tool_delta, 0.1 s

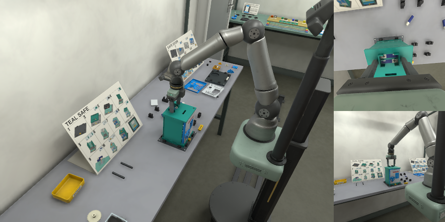R 67 781 1058, 0 100 0, 46 0 89, 70. Camera 989, 2 61 79, 100 -3 0

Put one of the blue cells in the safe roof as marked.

R501503480500500499500
